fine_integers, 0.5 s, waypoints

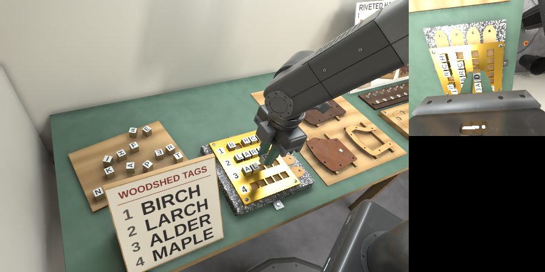R 395 -38 80, 0 0 -100, -90 44 0, 17. Base. Camera 300 381 554, 37 -57 -74, -76 -64 10
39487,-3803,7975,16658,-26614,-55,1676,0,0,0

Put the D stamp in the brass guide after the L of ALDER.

39530,-3793,6462,16656,-26613,-103,0,-5,-3,-1
